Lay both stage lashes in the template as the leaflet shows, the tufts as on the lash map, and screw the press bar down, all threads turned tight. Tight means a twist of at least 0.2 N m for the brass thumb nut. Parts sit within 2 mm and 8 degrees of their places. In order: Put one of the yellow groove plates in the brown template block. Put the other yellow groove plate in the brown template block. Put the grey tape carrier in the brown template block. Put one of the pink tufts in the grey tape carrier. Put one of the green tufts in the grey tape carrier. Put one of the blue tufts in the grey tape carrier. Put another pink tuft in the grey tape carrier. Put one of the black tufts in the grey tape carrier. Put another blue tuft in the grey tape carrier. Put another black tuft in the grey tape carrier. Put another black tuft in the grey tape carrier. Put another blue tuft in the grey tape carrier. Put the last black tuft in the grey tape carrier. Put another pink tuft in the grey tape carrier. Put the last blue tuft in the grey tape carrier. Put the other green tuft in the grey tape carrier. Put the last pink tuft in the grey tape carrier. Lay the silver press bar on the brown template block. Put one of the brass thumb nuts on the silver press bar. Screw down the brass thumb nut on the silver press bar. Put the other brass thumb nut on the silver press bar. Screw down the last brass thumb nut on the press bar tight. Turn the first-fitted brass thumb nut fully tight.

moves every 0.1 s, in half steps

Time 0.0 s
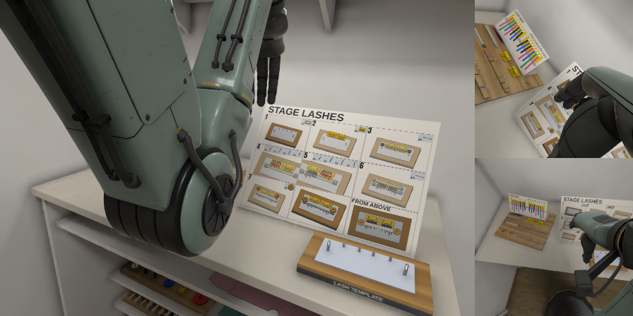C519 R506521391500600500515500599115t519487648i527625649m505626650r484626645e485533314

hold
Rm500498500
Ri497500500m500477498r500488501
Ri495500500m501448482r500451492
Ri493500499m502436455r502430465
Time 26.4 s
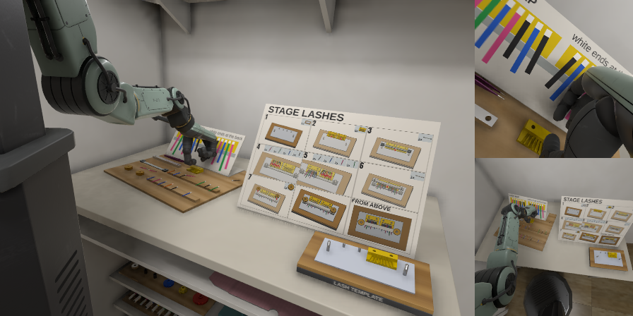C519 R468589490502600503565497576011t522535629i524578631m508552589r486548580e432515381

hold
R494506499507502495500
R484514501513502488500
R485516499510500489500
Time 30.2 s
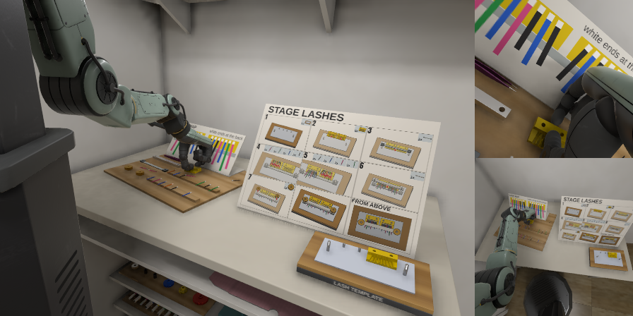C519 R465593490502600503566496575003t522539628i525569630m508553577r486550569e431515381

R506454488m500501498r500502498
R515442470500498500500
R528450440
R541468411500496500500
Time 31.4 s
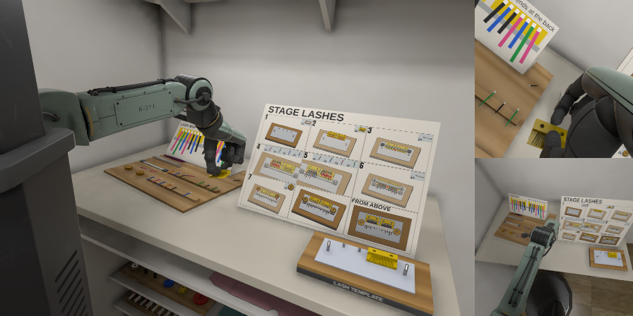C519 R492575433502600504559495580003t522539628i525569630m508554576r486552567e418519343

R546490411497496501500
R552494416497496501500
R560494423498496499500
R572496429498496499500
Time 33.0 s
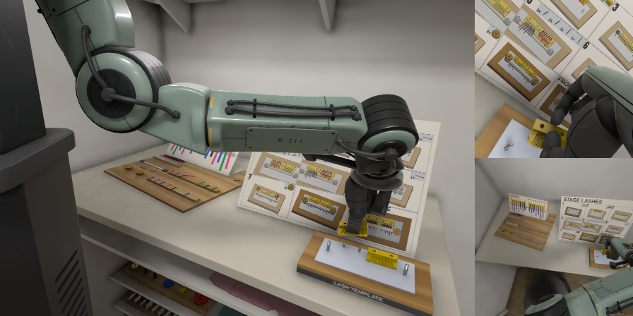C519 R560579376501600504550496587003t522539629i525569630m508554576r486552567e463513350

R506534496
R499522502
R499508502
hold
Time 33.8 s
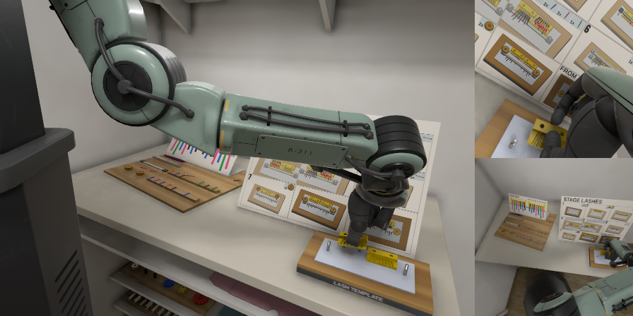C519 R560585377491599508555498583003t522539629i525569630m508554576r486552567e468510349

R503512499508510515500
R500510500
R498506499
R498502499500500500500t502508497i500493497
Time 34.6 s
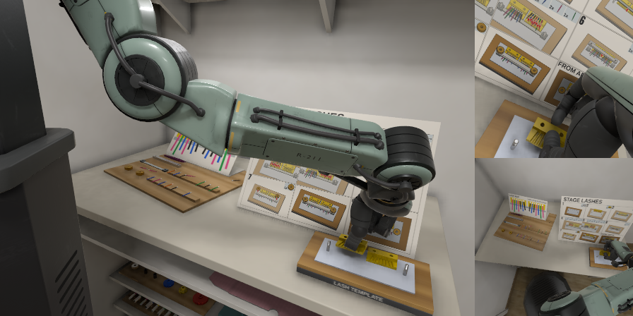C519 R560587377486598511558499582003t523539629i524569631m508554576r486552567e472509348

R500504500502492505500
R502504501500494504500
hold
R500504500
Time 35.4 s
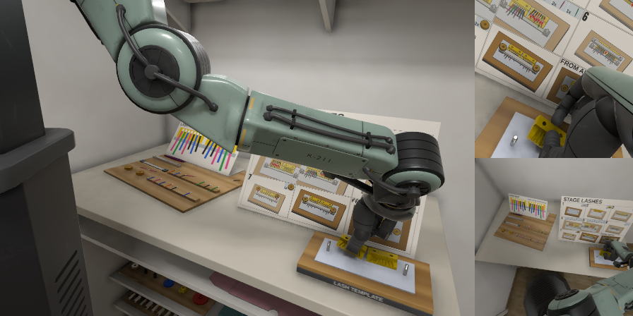C519 R561589377483598511555500583003t523539629i524569631m508554576r486552567e477506348

R497510501
hold
hold
R497504501
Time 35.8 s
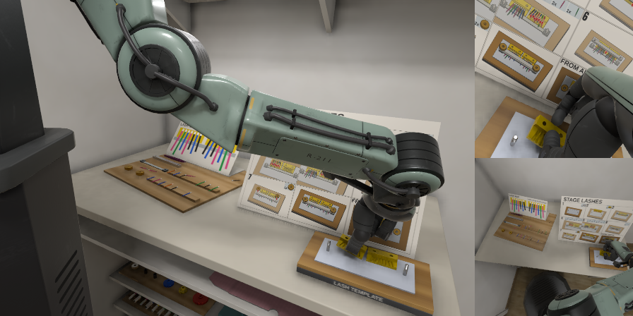C519 R561589377483598511555500583003t524539629i524569631m508554576r486552567e477506348

R497500501
R497494501
R497490501
hold
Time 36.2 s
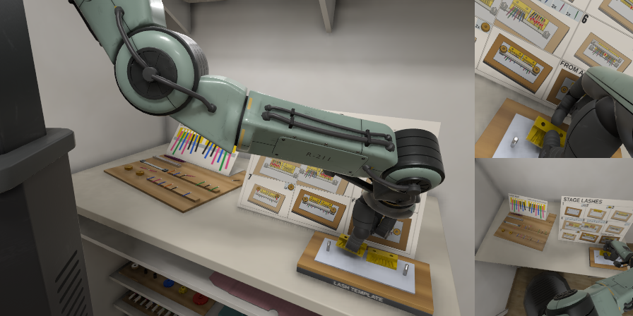C519 R560588377483598511555500583003t523539629i524569631m508554576r486552567e476507348

hold
hold
hold
R500498500504490497500
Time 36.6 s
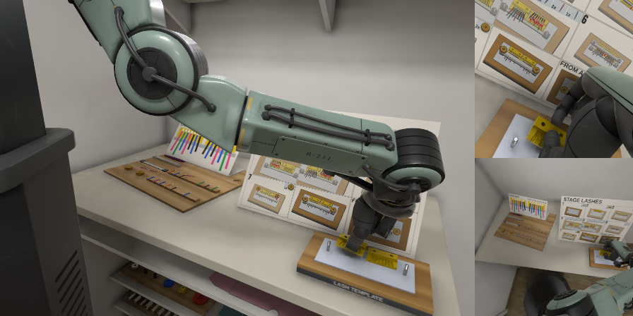C519 R560588377483598511554500584003t523539629i524569631m508554576r486552567e476507348

R497496501505480494500
R497496501505482494500
R498498499505486496500t500508496
R500498500
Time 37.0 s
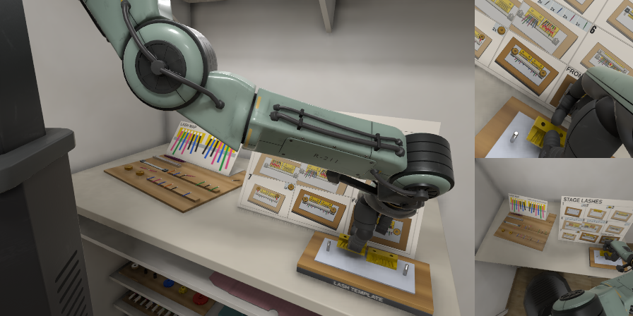C519 R560587377486598513543495590003t523539629i524569631m508554576r486552567e479505347

R500498500500498500500
hold
hold
hold
R500502500497504501500
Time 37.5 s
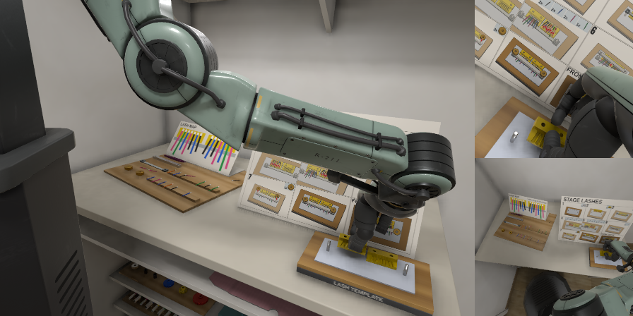C519 R560587377486598512543495590003t523539629i524569631m508554576r486552567e479504347

R499502502495506502500
R499502502496504500500
R499504502
hold
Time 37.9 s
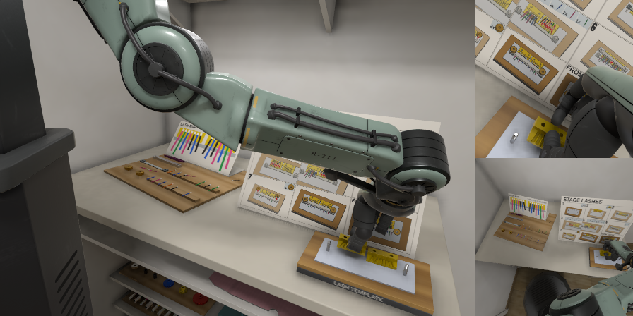C519 R560588377486599510545497589003t523539629i524569631m508554576r486552567e478505348

R498504499
R500506500
R500508500
R500508500
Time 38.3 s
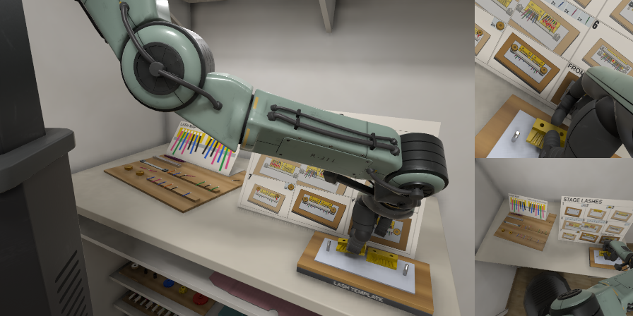C519 R560589377486599510545497589003t523539629i524569631m508554576r486552567e478505347

R500508500
R500504500
hold
hold
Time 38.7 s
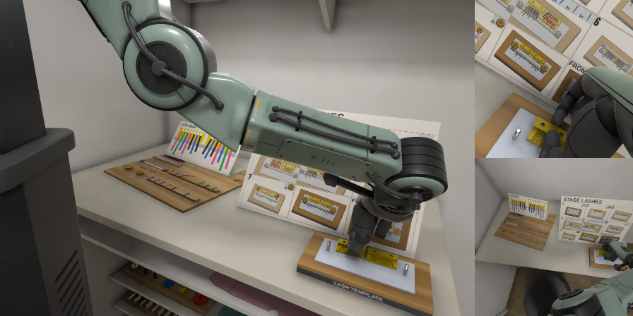C519 R560590377486598510545497589003t523539629i524569631m508554576r486552567e478505347

Rt500504498i501496498
Rt501500500i500499500
Rt500499500i500501500
Rt500499500
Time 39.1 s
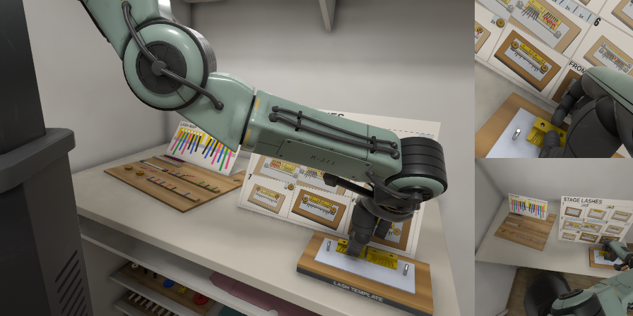C519 R560590377486599510545497589004t523539629i524569631m508554576r486552567e479505347

Rt500498500i500502500
Rt499496500i499506500m500499506r500498505
Ri499506500m500498509r500498506
Rt499499500m500499510r500499506
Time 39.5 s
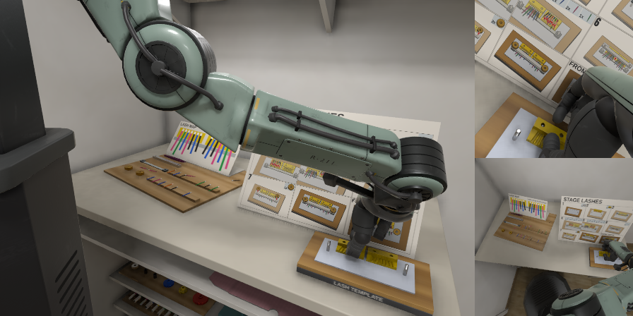C519 R560590377486599510545497589009t523535629i523575631m508552583r486550572e478505347

Rm500500507r500499507
Rm500501505r500499506
Rr500499505
Rr500499502
hold
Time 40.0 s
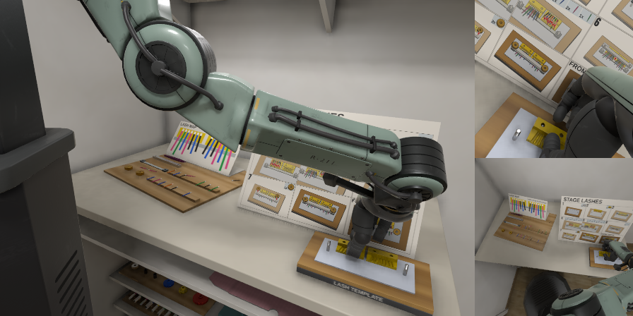C519 R560590377486599510545497589009t522536629i523576631m508553589r486549579e478505347

hold
R500490500
R500474500
R487464509
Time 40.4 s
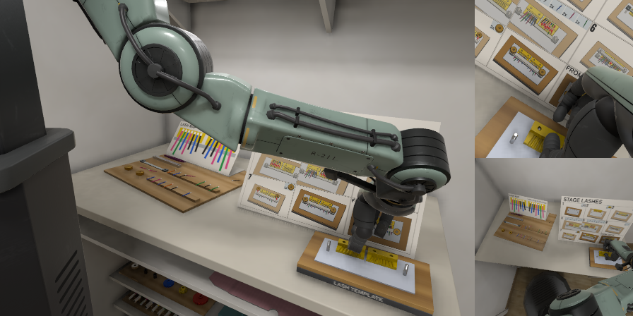C519 R560586377486599510546497589009t522536629i523576631m508553589r486548579e477506348

R465464525500502500500
R443470541498502499500
R422484557498502499500
R409498568500504500500
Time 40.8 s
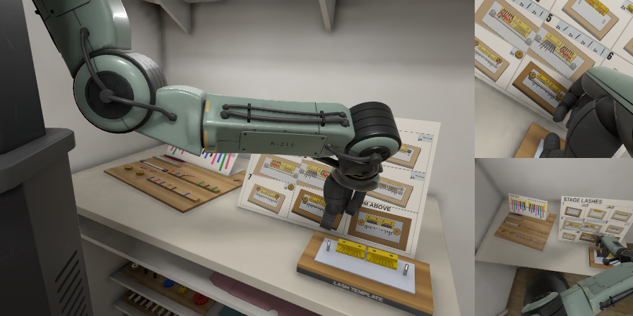C519 R546581387488599509547498588009t522536629i523576631m508553589r486548579e461513351

R402502573500504500500
R402502573498504499500
R403502572498504499500
R403500572499504497500
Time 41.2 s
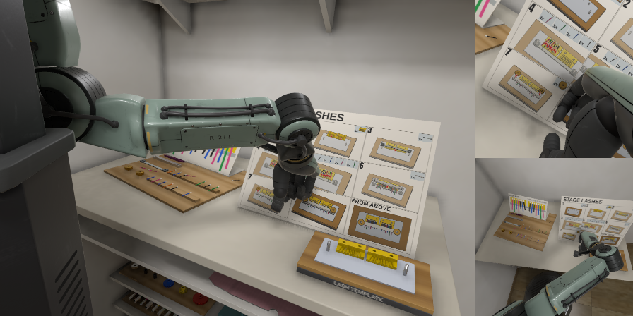C519 R525581403489599507550499586009t522536629i523576631m508553589r486548579e438519353

R403500572501504498500
R404502570501504498500
R407502567499504497500
R410500566499504497500
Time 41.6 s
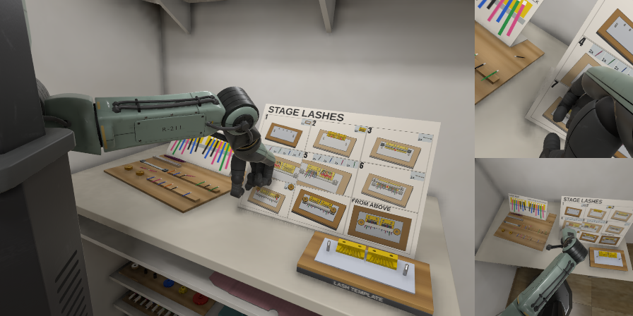C519 R503581419492600506553499585009t522536629i523576631m508553589r486548579e421519349

R416500563501504498500
R423500559500504500500
R429502560500504500500
R434502563499504497500
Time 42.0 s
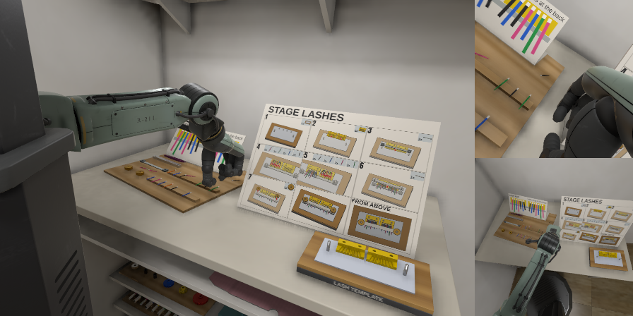C519 R486581432494600505556500583009t522536629i523576631m508553589r486548579e416519342

R435502566499504497500
R438500569500504500500
R439500572500504500500
R435500575498504499500
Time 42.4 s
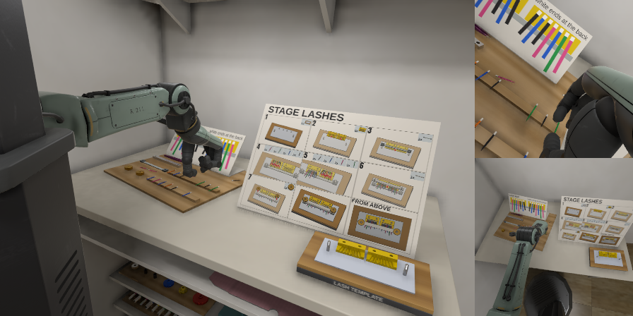C519 R472581448496600503559500581009t522536629i523576631m508553589r486548579e420519342

R432500580498504499500
R429500583498504499500
R424500587498504499500
R423500589500504500500
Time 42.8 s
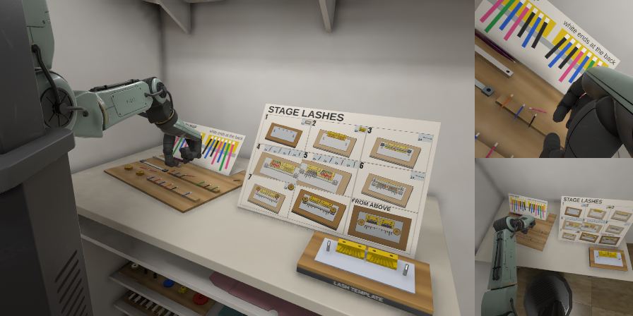C519 R456581467498600502562500579009t522536629i523576631m508553589r486548579e426520353

R422500591500504500500
R422500591498504499500
R423498589498502499500
R428500584498502499500
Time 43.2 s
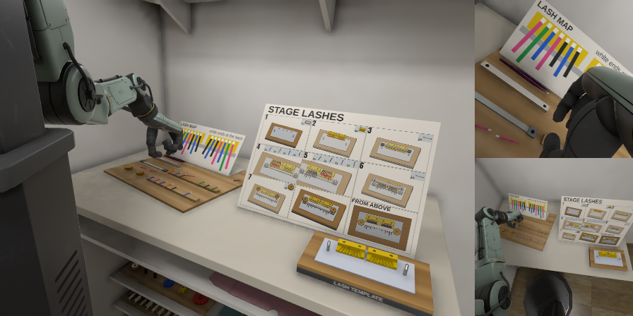C519 R438581487499600500564500577009t522536629i523576631m508553589r486548579e426518372

R435504575
R446512562500502500500
R463526542
R480534526
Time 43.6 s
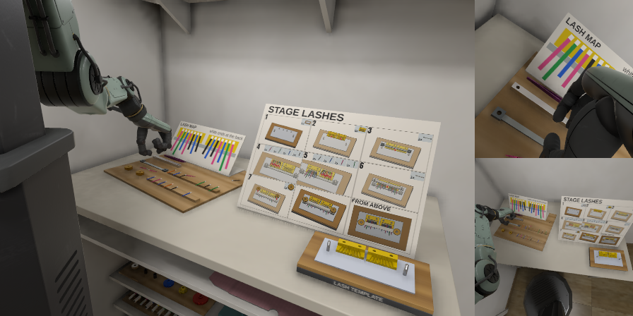C519 R428586499500600499565501576009t522536629i523576631m508553589r486548579e422513388

R493534510
R500524500
R501510498
hold
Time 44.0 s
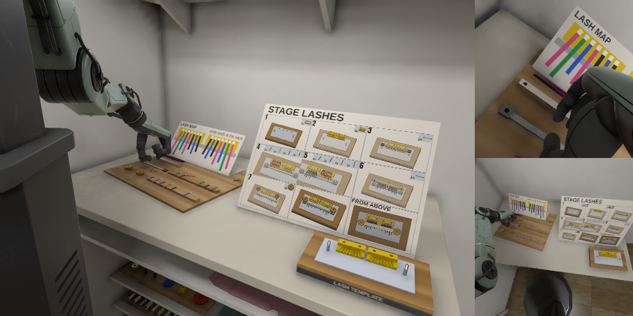C519 R427590499499600499565501576009t522536629i523576631m508553589r486548579e421512391

hold
R499510497
R499520497
R498522499500502500500
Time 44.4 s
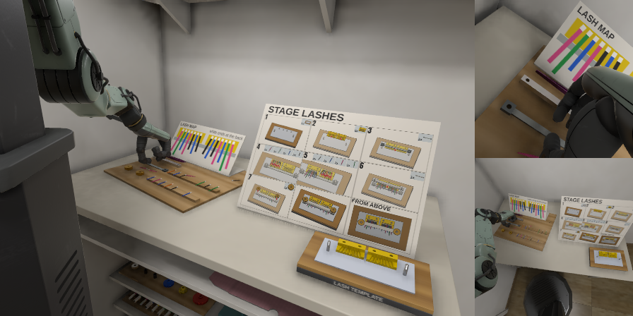C519 R427593499499600499565501576009t522536629i523576631m508553589r486548579e421511391

R498518499
R501514498
R501512498
hold
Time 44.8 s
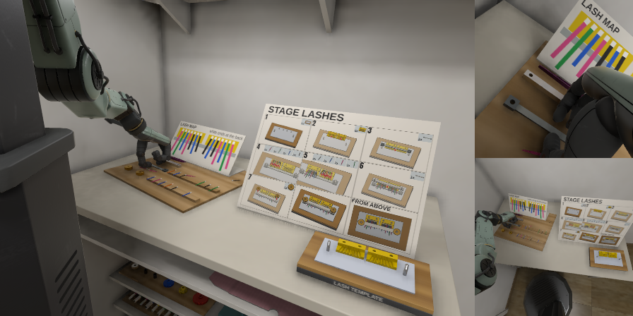C519 R427596499499600500566501575009t522536629i523576631m508553589r486548579e421511392

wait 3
R500502500
hold
hold
Rt500501500i500498500
Rt500505500i501495500
Ri501495500
Ri501495500
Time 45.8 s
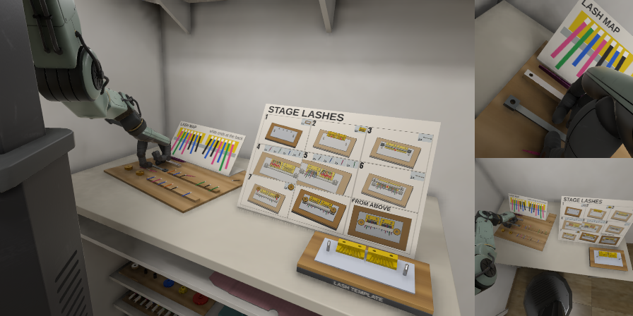C519 R427596499499600500566501575004t522540629i524572631m508553589r486548579e421511392

Ri500495500
Rt500502500i500495500
Rt500503500i500495500
Rt500504500i501495500
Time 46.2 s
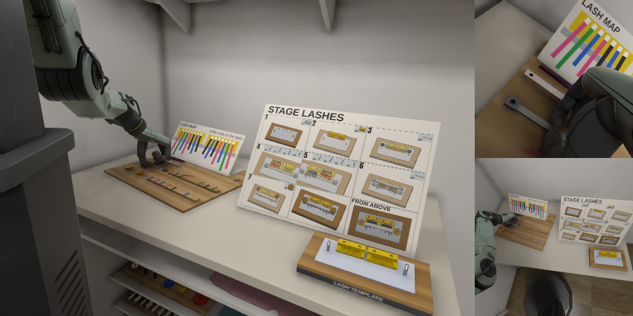C519 R427596499499600500566501575000t522542629i525567631m508553589r486548579e421511392

Rt500504500i501496500
Rt500501499i500498499
Rt500503497i500497497m500500497r500501497
Rm500500496r500500496
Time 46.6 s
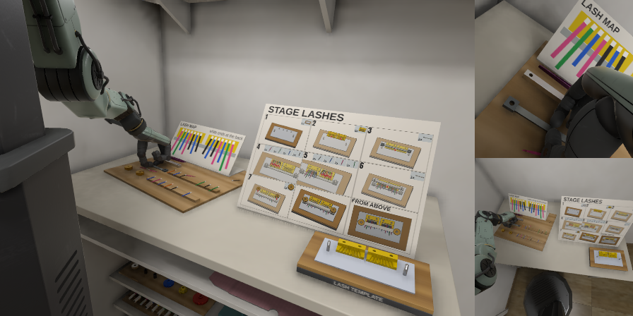C519 R427596499499600500566501575000t522542629i525566631m508553588r486549579e421511392

Rt501505498i501495498
Rm500500496r500500497
Rm500500496r500500497
hold
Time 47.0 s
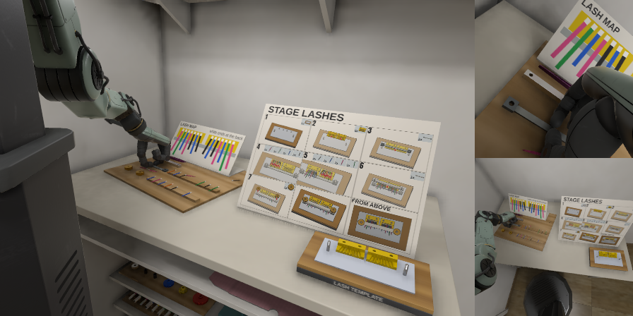C519 R427596499499600500566501575000t522542629i525566631m508553583r486549574e421511392

Rm500500496r500501497
hold
R500498500
R500484500m500500498r500501498
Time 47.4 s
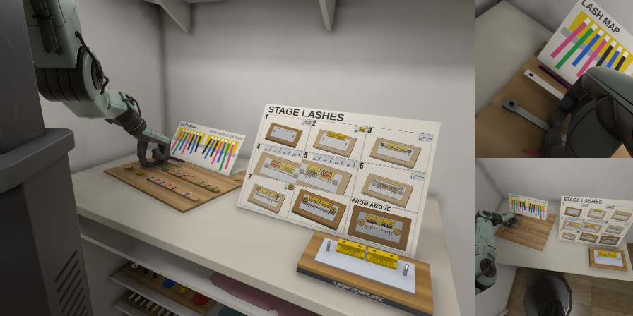C519 R427596499499600500566501575000t522542629i525565631m508553579r486550571e421511392

R504468497
R519458480
R541456460500498500500
R563468438
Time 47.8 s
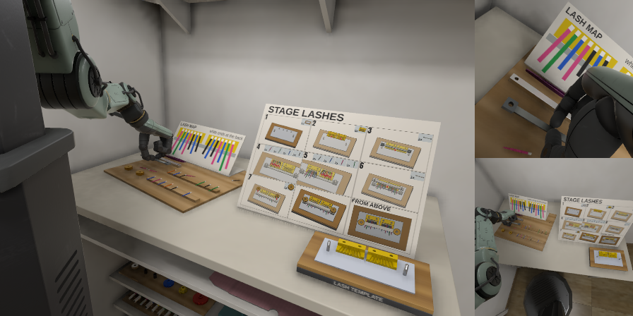C519 R431588494499600500565500576000t522542629i525565631m508553578r486551569e423514384

R580482422500498500500
R586490416498496499500
R587490414498496499500
R588490415
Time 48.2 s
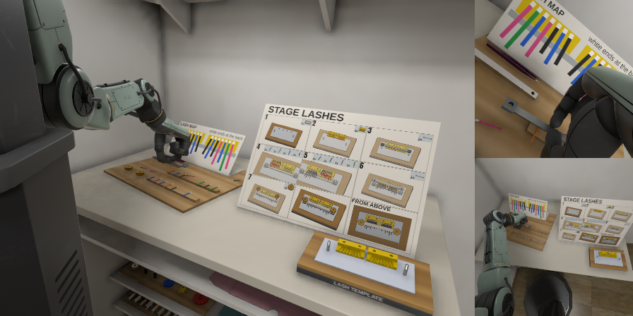C519 R450584476499600500563501578000t522542629i525565631m508553578r486551569e427519365

R588490415500498500500
R587490414500496500500
R587490414499496497500
R582490418499496497500
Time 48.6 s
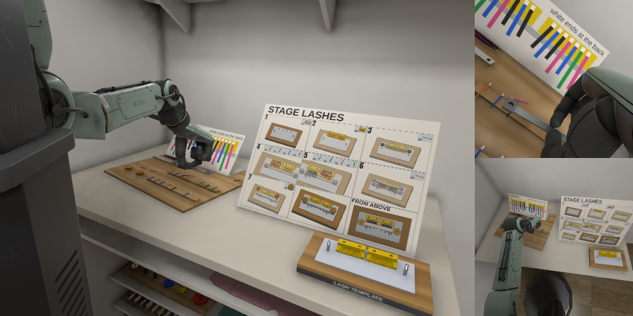C519 R470581457499600500561501579000t522542629i525565631m508553578r486551569e425520350

R579492421498496499500
R578494423
R577496425499498497500
R576500426499496497500
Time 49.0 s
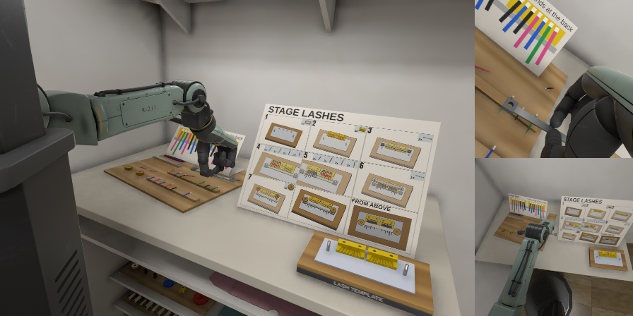C519 R487580440499600500559501581000t522542629i525565631m508553578r486551569e421519345

R576500426498496499500
R577500425498496499500
R579500426498496499500
R581502425
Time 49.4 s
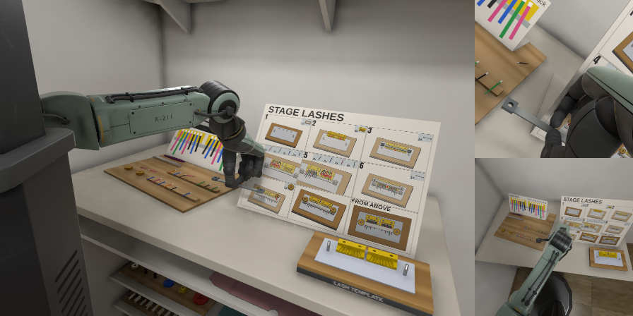C519 R504580423499600501556500583000t522542629i525565631m508553578r486551569e420519348

R582502418498496499500
R586500416498496499500
R588500415498496499500
R588500415
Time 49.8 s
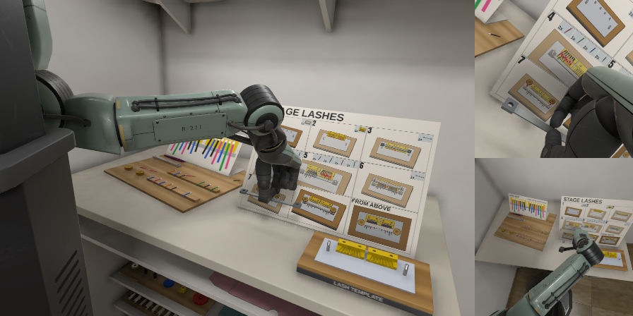C519 R523580404499600501553499585000t522542629i525565631m508553578r486551569e429520352

R587500414497498501500
R587500414497496501500
R588500415
R587500419498498499500
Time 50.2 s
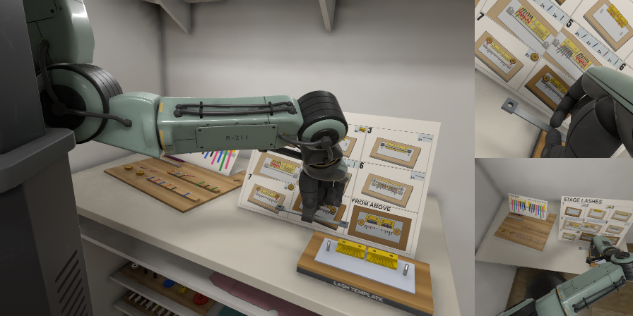C519 R543580385499600501551500586000t522542629i525565631m508553578r486551569e447517352

R578500423498498499500
R570500430496498498500
R556504443
R544510457
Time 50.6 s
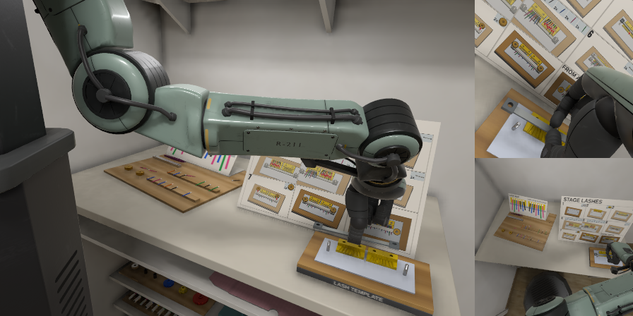C519 R559581370499600500550500587000t522542629i525565631m508553578r486551569e464512348

R525520477
R509524491
R501516498
R500504500
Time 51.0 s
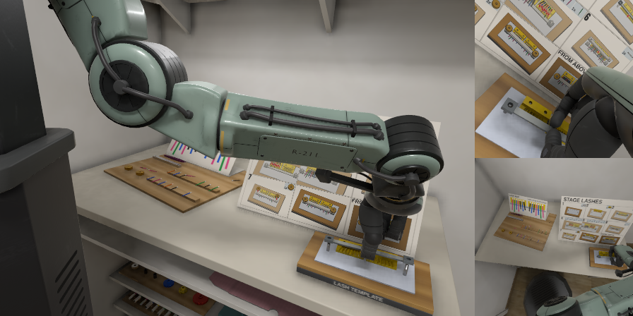C519 R562585366499600500550501587000t522542629i525565631m508553578r486551569e468510347

R500500500500498500500
hold
hold
R499500502500502500500
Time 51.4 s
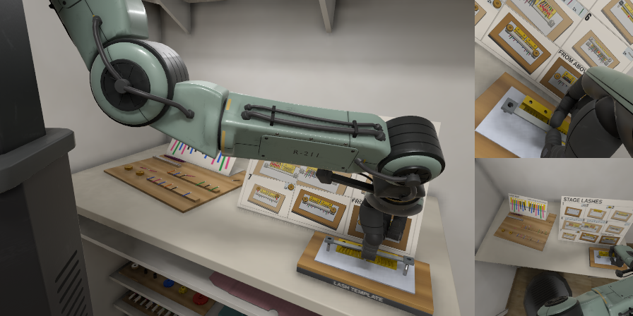C519 R563585366499600500549501587000t522542629i525565631m508553578r486551569e469510346

R501500503500508500500
R501502503501510498500
R499502502501508498500
R499502502
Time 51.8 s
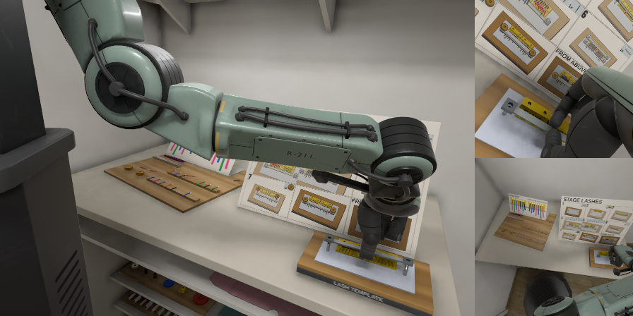C519 R563586367500600500554500584000t522542629i525565631m508553578r486551569e467511347

R502502501
R500504500
R500504500500496500500
hold
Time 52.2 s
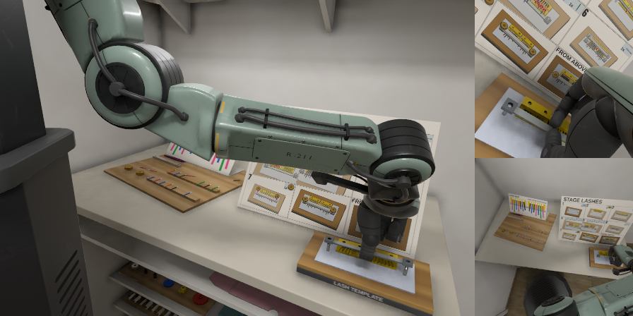C519 R563586367500600500553500585000t522542629i525565631m508553578r486551569e467511347

R500500500500500500500
R500502500500504500500
R500502500500504500500
R500502500500504500500
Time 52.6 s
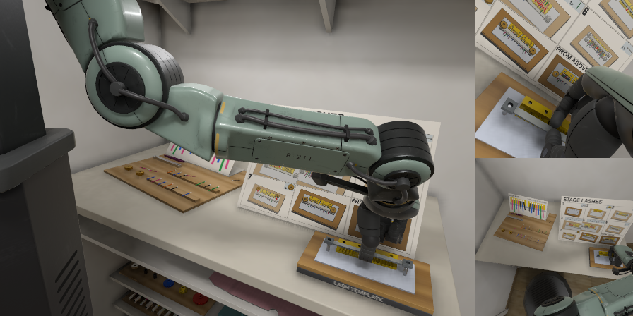C519 R563587367500600500555500584000t522542629i525565631m508553578r486551569e467511347

R500502500500502500500
R500502500500498500500
R500502500500496500500
hold
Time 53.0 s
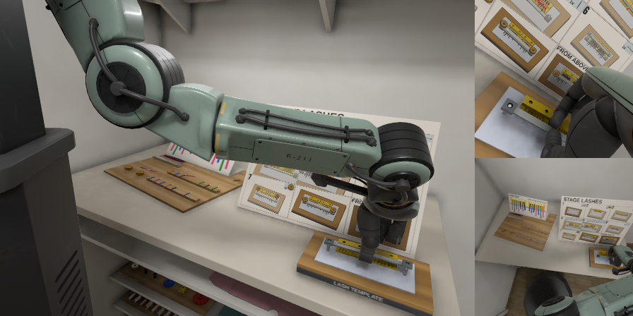C519 R563587367500600500554500584000t522542629i525565631m508553578r486551569e468511347

hold
R498504499
R498508499
R500508500
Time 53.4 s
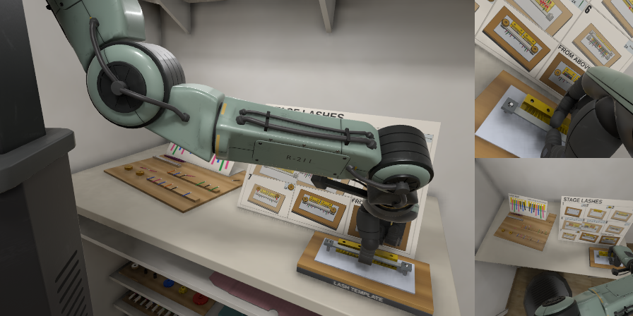C519 R563588367500600500554500584000t522542629i525565631m508553578r486551569e468510347

R502506501
R500504500
hold
hold
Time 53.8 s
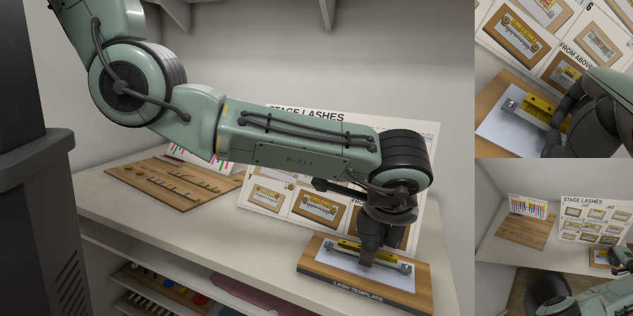C519 R563589367500600500554500584000t522542629i525565631m508553578r486551569e468510347

hold
R498500499t501503499i500498499
R499500497t500499500i500499500
Ri500501500
hold
